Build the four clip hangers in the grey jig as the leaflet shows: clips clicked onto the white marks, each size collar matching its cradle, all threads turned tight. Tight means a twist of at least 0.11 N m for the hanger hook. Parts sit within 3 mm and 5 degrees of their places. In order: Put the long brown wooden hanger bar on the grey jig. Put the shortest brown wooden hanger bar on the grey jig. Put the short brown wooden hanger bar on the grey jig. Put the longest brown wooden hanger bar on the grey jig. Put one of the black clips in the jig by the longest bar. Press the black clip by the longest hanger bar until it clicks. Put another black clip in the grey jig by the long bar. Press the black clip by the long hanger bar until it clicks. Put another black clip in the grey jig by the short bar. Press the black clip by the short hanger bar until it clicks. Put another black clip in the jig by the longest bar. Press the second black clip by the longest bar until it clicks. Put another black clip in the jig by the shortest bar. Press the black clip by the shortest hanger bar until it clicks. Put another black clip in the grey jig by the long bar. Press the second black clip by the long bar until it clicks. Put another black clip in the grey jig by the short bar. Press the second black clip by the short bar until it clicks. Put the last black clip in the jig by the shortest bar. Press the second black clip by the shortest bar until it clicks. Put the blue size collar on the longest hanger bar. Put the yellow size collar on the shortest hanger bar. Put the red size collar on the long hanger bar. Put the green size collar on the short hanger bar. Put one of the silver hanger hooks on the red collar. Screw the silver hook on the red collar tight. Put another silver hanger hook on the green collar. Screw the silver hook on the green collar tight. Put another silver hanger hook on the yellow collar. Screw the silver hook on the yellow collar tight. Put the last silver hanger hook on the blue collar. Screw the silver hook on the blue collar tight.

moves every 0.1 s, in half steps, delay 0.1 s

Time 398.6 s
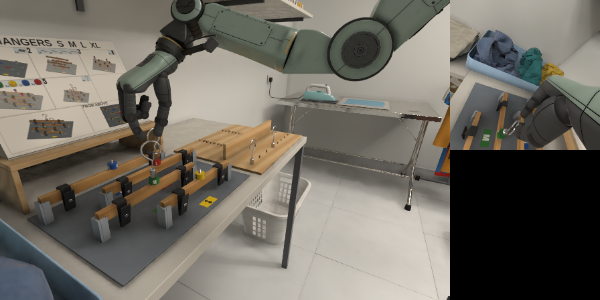C521 R461540381500600501425500434007t519538649i521575650m508553589r487548580e560497375

R500500500498434499500
R500506500498444499500
R500514500499456497500
R501516498501470498500
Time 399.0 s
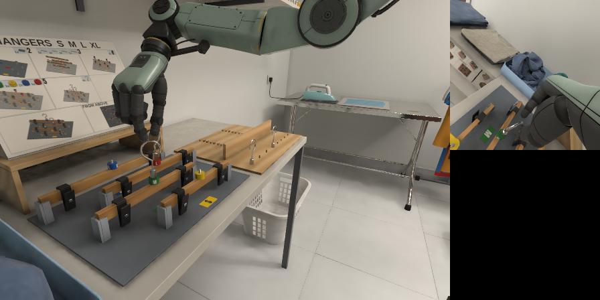C521 R461540381500600500460500408007t519538649i521575650m508553589r487548580e548484381

R500516500500498500500
R502514501500528500500
R504508501500546500500
R502502501500556500500
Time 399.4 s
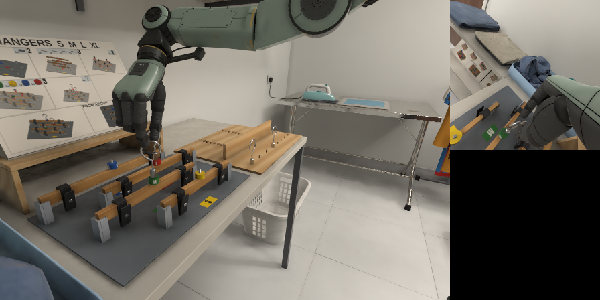C521 R461544381501600500468500405007t519538649i521575650m508553589r487548580e546482381

R500502500500562500500
R500502500500568500500
R501502498500572500500t500501500
R501502498502572501500i500499500
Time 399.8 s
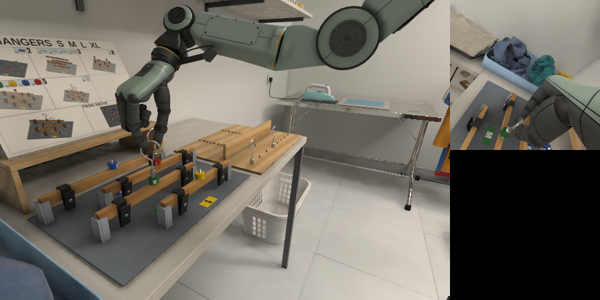C521 R461545381501600499428500430007t519537649i521575650m508553589r487548580e559496376

R500502500502570501500
R500502500502568501500t501501500
R500502500502566501500
R500502500502566501500
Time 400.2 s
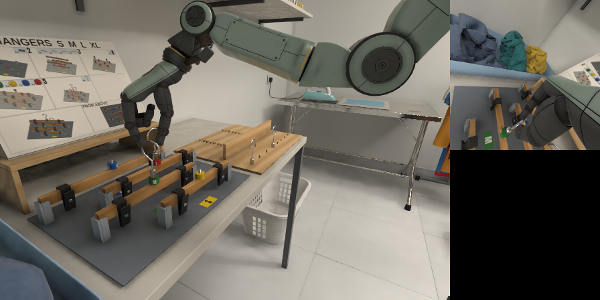C521 R462545381501600499403500477007t519538649i521575651m508553589r487548580e570505369

R500502500502566501500i500499499
R500502500502566501500
R500502500503566499500
R500502500501566498500
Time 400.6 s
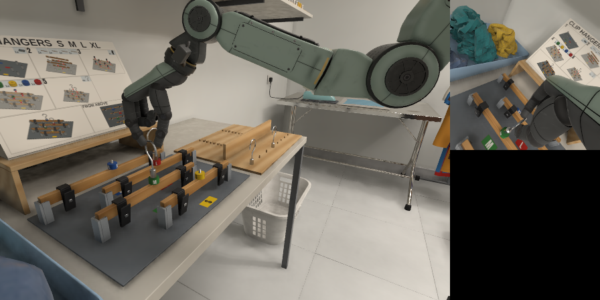C521 R462545381500600499402500521007t519538649i521574650m508553589r487548580e574509362

R500500500501566498500t501501499
R500500500503566499500
R501502498503568499500i500501500
R499502497503572499500i499501500
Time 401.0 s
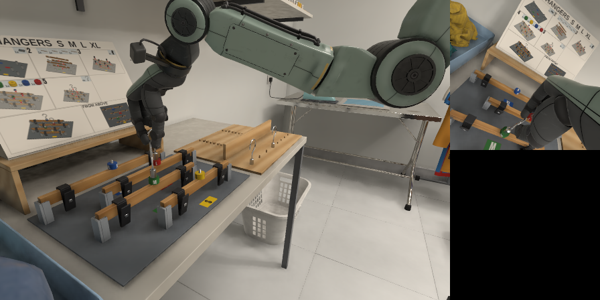C521 R462545381500600498425501566006t520538649i521574650m508553589r487548580e570507357

R498500499503576497500
R500500500501578496500
R500500500501576498500
R500500500501570498500t500501501i499500501
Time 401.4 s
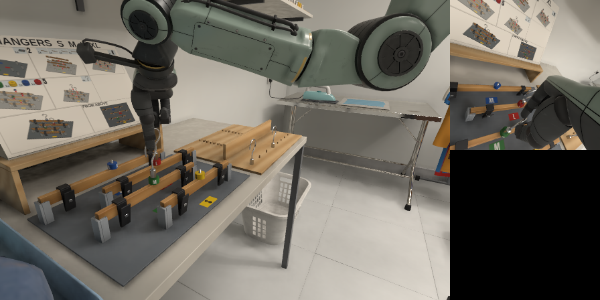C521 R462545381499600499478501598006t520538648i521575650m508553589r487548580e558499353

R501498498501564496500
R500498500501558496500
R500500500501550498500i500499500
R500500500498542499500
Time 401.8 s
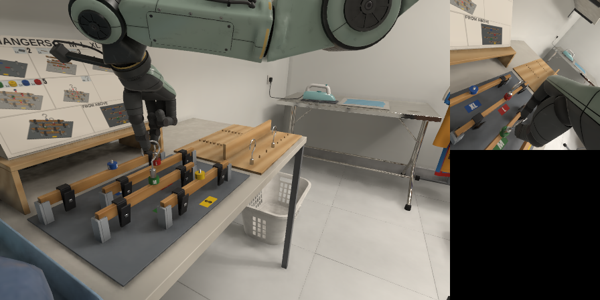C521 R462545381500600500527500596007t519538649i521575651m508553589r487548580e544485352

R500498500498536499500i500499499
R502498501501522498500t500500499
hold
R500498500
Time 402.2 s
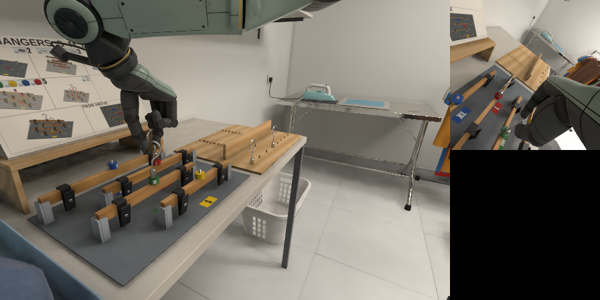C521 R462545381500600500552500586006t519538649i521574650m508553589r487548580e534472352

hold
hold
R500498500499488502500
R498494499499472502500
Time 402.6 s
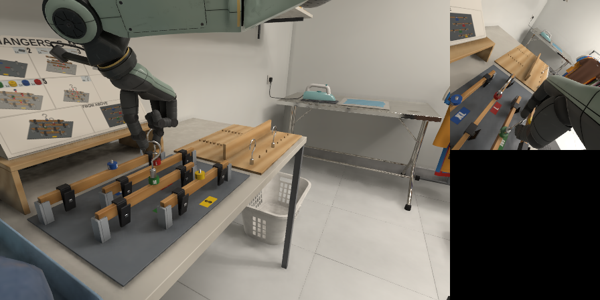C521 R462545381500600500552500586006t519538648i521574650m508553589r487548580e534471352

R502494501500466500500
R502492501500460500500
R502492501500452500500
R500492500500448500500
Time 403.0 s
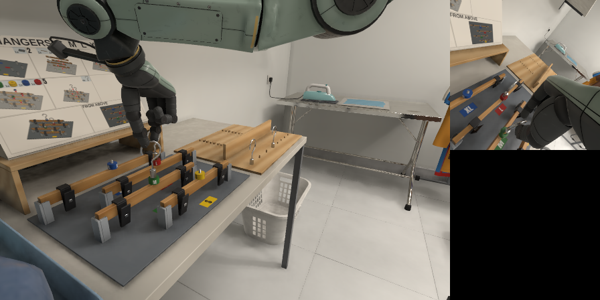C521 R462543381500600499529501596006t519538648i521574650m508553589r487548580e543484352

R500492500499440502500
R500490500499432502500
R502488501501428503500
R501490503501426503500
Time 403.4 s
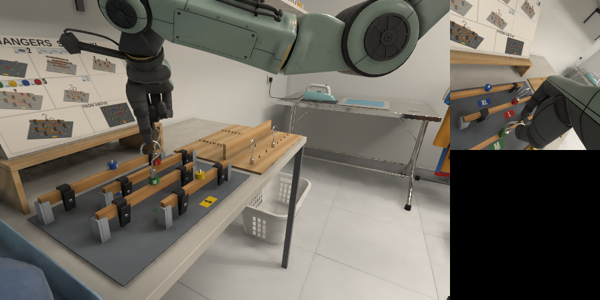C521 R461542381500600499490501600006t519538648i521574650m508553589r487548580e556497353

R501494503500426500500
R500498500499428502500
R499500502499430502500
R500500500499430502500
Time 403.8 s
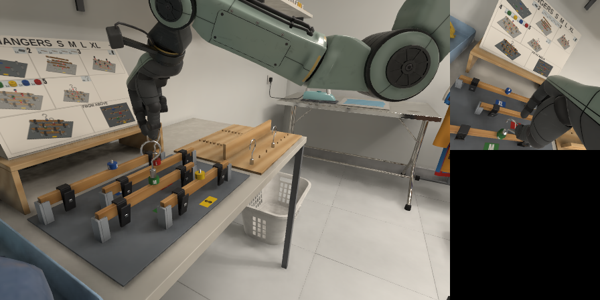C521 R461540381500600500433500574006t519538648i521574650m508553589r487548580e568505356

R500500500497432501500
R500502500497432501500
R499502502497432501500
R499500502497434501500
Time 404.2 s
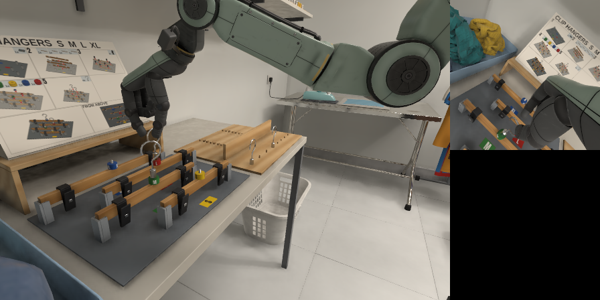C521 R461540381500600500405500530006t519538648i521574650m508553589r487548580e572508362

R500500500498434499500
R500502500498432499500
R499500502497430501500
R499500502498430499500
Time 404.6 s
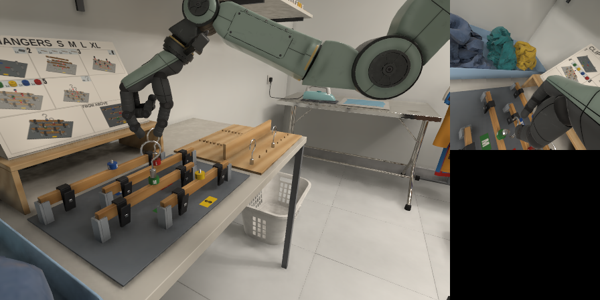C521 R461540381500600501402500479006t519538648i521574650m508553589r487548580e570505368

R500500500498428499500
R500500500498424499500
R500500500498426499500
R500498500497432497500
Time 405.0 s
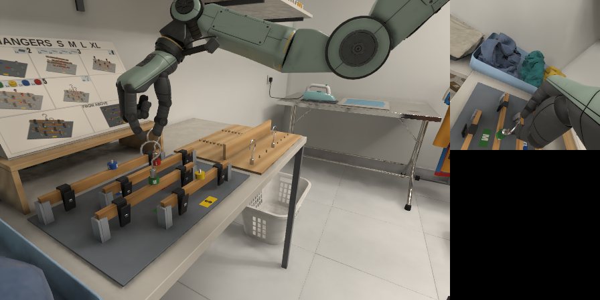C521 R461540381499600501428500430006t519538648i521574650m508553589r487548580e560497376

R500500500499438497500
R500508500498448499500
R501516498498458499500
R501516498501482498500
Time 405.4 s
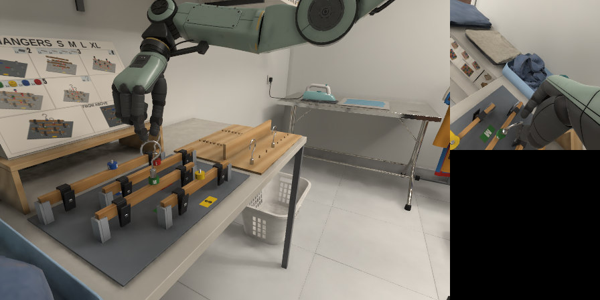C521 R461541381499600499468499405006t519538648i521574650m508553589r487548580e547482381

R500516500501512498500
R502514501500536500500
R502504501500550500500
R503500499500558500500
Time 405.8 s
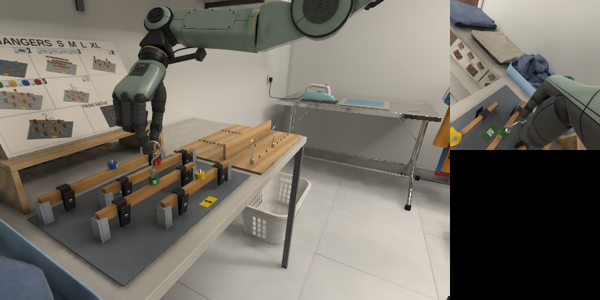C521 R461545381500600499464499407006t519538648i521574650m508553589r487548580e547483381

R500502500500568500500
R500504500500574500500
R500502500500574500500
R501502498502572501500t501500501
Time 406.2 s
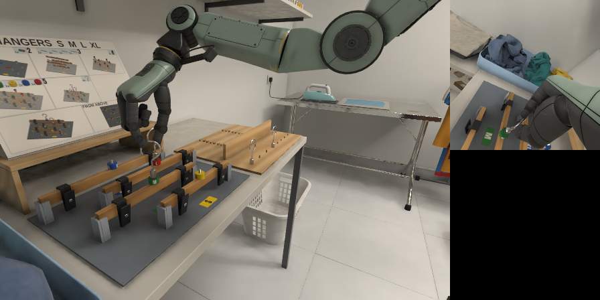C521 R461545381500600499424500436006t519538648i521574650m508553589r487548580e561498375

R500502500502570501500i500501501
R500502500502568501500
R500502500500566500500
R500502500500566500500
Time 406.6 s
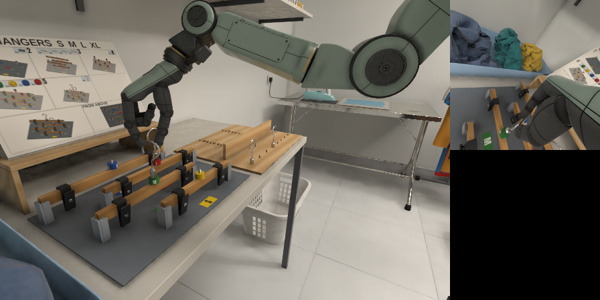C521 R461544381500600499403500478007t519538649i521575651m508553589r487548580e571506368

R500502500502566501500i500499499
R500502500502566501500
R501502498503566499500
R498502499503566499500t501501499
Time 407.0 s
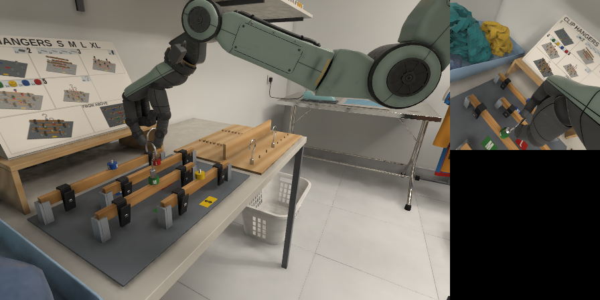C521 R462545381499600498406500533007t519538649i521574650m508553589r487548580e574509362

R498502499503566499500
R500502500501568498500
R500500500501570498500
R501500498501574498500
